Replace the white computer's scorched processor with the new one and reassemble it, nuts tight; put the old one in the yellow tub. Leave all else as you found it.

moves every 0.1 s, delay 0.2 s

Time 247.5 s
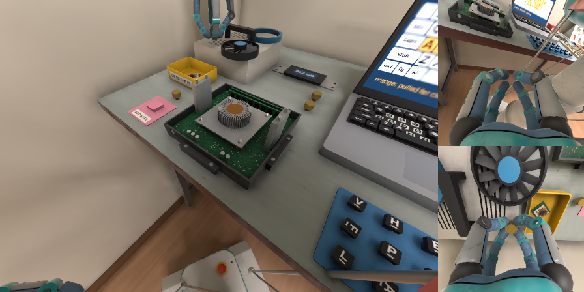C550 R497531367500600500402500483013t500487623i514500623m500513623r487500622e550455325 L468549243581527552541411481013t500514623i513500624m500487624r487500623e387515157 E479550

R497495460500465500500e512484499
R498496458500460500500e511487499
R498496460500458500500e509490499
R497497462500457500500e507493499
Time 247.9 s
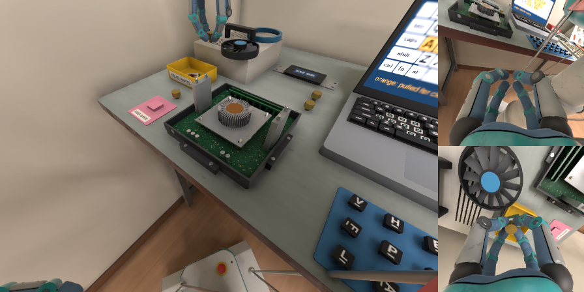C550 R496528352500600500420500440013t500487623i514500623m500513623r487500622e556447325 L468549243581527552541411481013t500514623i513500624m500487624r487500623e387515157 E479550

R497497462500457500500e504497500
R498497463499458500500e503498500
R498498463499458500500e500497499
R497498462500458500500e498497499
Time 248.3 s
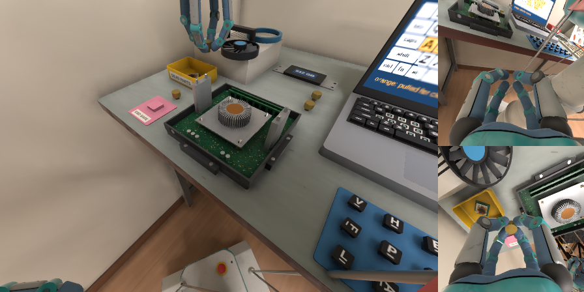C550 R494527335500600501473500404013t500487623i514500623m500513623r487500622e559444324 L468549243581527552541411481013t500514623i513500624m500487624r487500623e387515157 E479550

R497498460500458500500e495498499
R497500459500459500500e493499499
R498506463500463500500e489502499
R498512468500469500500
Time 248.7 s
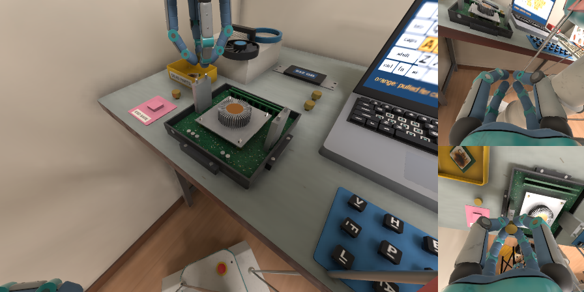C550 R493527318500600500536500407013t500487623i514500623m500513623r487500622e559443324 L468549243581527551541411481013t500514623i513500624m500487624r487500623e387515157 E479550

R498518478500476500500
R499520488499483500500
R500517495499490500500
R501512498500495500500
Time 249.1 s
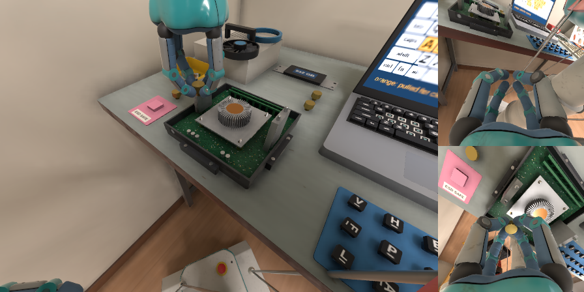C550 R492533306500600500572500430013t500487623i514500623m500513623r487500622e554445324 L468549243581527552541411481013t500514623i513500624m500487624r487500623e387515157 E479550

hold
R500500500
hold
hold
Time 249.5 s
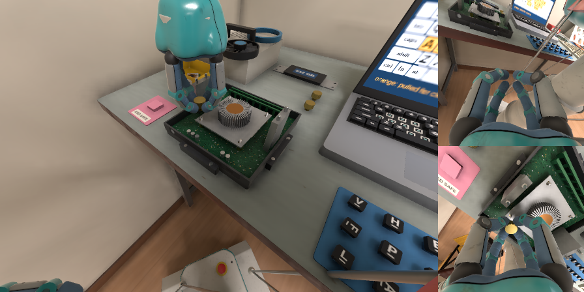C550 R492538306500600499577500436013t500487623i514500623m500513623r487500622e552449325 L468549243581527552541411481013t500514623i513500624m500487624r487500623e387515157 E479550

R500503500
R500507500
R501508500
R501507500
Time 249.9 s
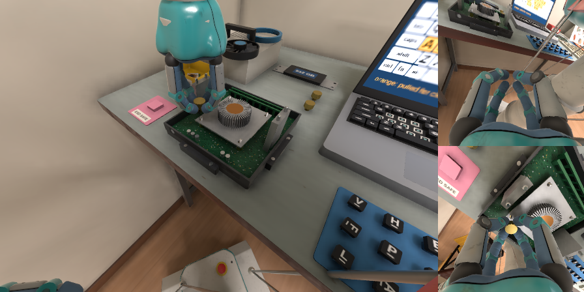C550 R492539306500600499577500436013t500487623i514500623m500513623r487500622e552450325 L468549243581527552541411481013t500514623i513500624m500487624r487500623e387515157 E479550

R500506500
R500505500
hold
R500500500
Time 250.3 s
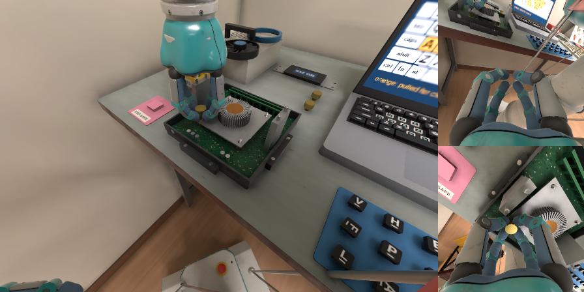C550 R492543306500600499577500436013t500487623i514500622m500513623r487500622e551452325 L468549243581527552541411481013t500514623i513500624m500487624r487500623e387515157 E479550

hold
hold
R500499500
R500500500
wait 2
R500499500t500506497i492500496m500492496r508500496
Rt500499500i499500500m500499500r501500500
Rt500498500i501500500m500501500r499500500
Rt500497500i503500500m500502500r497500500
R500499500t500497500i504500500m500503500r496500500
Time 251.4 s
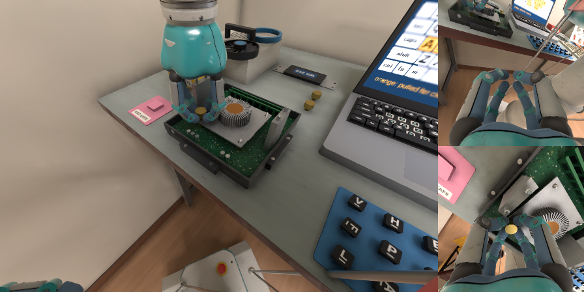C550 R492543306500600499577500436015t500486623i515500623m500514623r486500623e551453325 L468549243581527552541411481013t500514623i513500624m500487624r487500623e387515157 E479550

R500498500t500497500m500503500
R500494500i502500500r498500500
R501490499m500502500r498500500
R501485499t500499500i501500500m500502500
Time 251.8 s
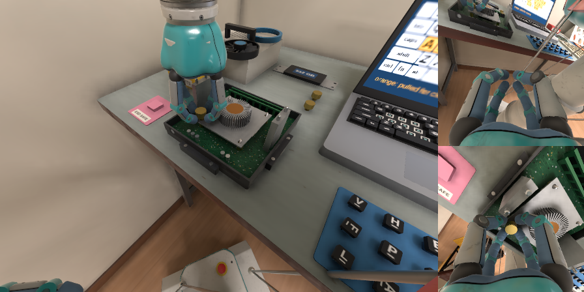C550 R492543306500600499577500436022t500482623i518500623m500517623r482500623e551453325 L468549243581527552541411481013t500514623i513500624m500487624r487500623e387515157 E479550

R500482500
R500483500t500499500r499500500
R500487499
hold
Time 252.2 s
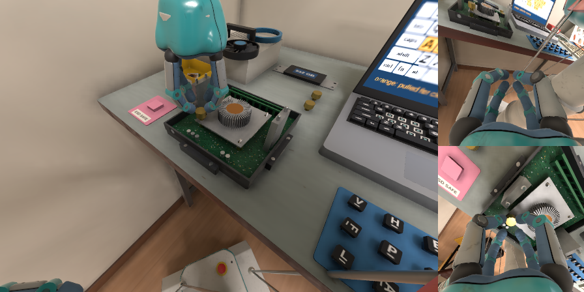C550 R492537306500600499576500436024t500481623i519500623m500519623r481500623e553450325 L468549243581527552541411481013t500514623i513500624m500487624r487500623e387515157 E479550

Re499496499
hold
hold
R500499500500479500500t500504500i496500500m500495500r504500500
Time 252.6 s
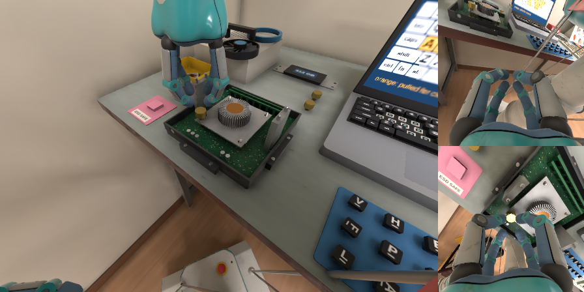C550 R492534306500600499577500436025t500481623i519500623m500519623r481500623e553447324 L468549243581527552541411481013t500514623i513500624m500487624r487500623e387515157 E479550

R500500500500458500500r505500500
R501501500500451500500t500505500i495500500m500495500r505500500e501503501
R501501499500454500500t500505500i495500500m500494500r505500500
R500501499500472500500t500504500i495500500m500494500r505500500
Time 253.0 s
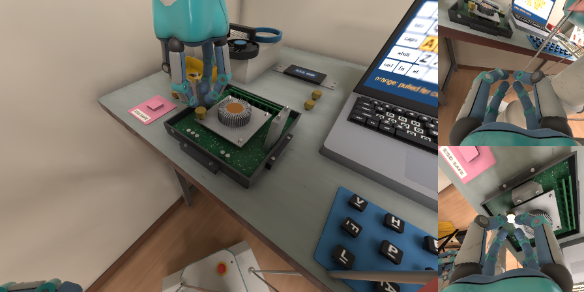C550 R492535306500600499596500471018t500484623i516500623m500516623r484500623e553448324 L468549243581527552541411481013t500514623i513500624m500487624r487500623e387515157 E479550

R500502499500490500500t500505500i495500500m500494500r505500500
R500502500t500505500i495500500m500494499r506500500
R501502500t500505500i495500500m500494499r506500500
R501502499t500505500i495500500m500494500r506500500
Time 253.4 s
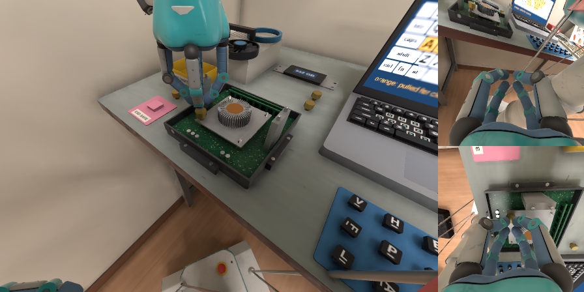C550 R492536306501600499600499505007t500489623i511500623m500510624r489500623e553449325 L468549243581527552541411481013t500514623i513500624m500487624r487500623e387515157 E479550

R500502499t500505500i494500500r506500499
R500501499t500502499i496500498m500496498r505500498
R500501500t500506497i491500495m500491495r510500495
Ri491500495
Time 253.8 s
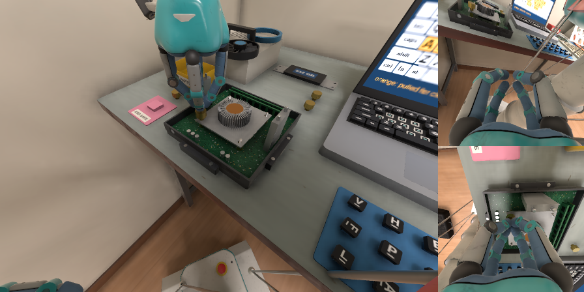C550 R492537306500600499600500505001t500493624i508500625m500507625r492500625e553450325 L468549243581527552541411481013t500514623i513500624m500487624r487500623e387515157 E479550

R501501499
R500504499
R500507499500504500500
R500504500500525500500
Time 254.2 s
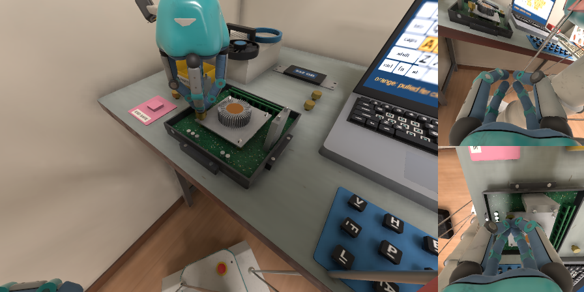C550 R492539306501600499600499505000t500494624i508500624m500506624r493500625e552451325 L468549243581527552541411481013t500514623i513500624m500487624r487500623e387515157 E479550

R500503501500547500500e499501500
R500503501500558500500
R501503500500560500500m500492496e500500500
R501503501500560500500i492500496r508500496
